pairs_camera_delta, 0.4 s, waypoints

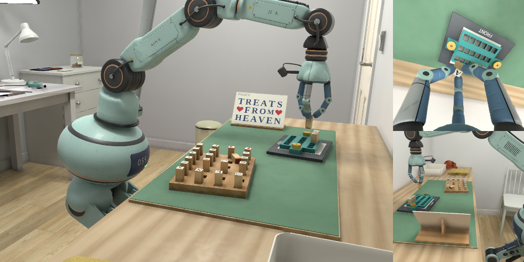R 329 -53 1099, -3 97 24, 55 -19 81, 17, tips 0 -16 146, 14 8 147, -14 8 146. Base. Camera 345, 3 -97 -24

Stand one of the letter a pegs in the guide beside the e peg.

position x=+26 y=+10 z=+35 rotation rx=+0.1 ry=-6.8 rz=-2.0 grip=-15 thumb thumb_x=+0 thumb_y=+2 thumb_z=-1 index index_x=-3 index_y=-1 index_z=-1 middle middle_x=+2 middle_y=-1 middle_z=-1 | base forward=+0 left=+0 turn_left=+0.0
